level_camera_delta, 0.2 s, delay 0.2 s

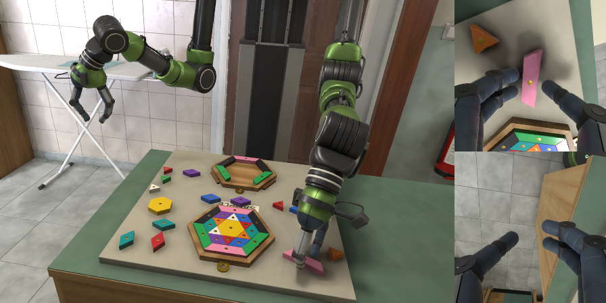R -363 328 833, 0 100 0, 100 0 8, 27, tips 0 -23 145, 12 22 147, -12 22 147. L 173 434 438, 0 100 0, -55 0 -84, 27, tips 0 22 146, 12 -22 147, -12 -22 147. Base. Camera 1307, 2 45 89, 100 -5 0

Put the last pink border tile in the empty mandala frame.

R500500500500500500500t500501500i500500500m500501500 L500507500500500500498t500498500i500502500m500503500 B500500500
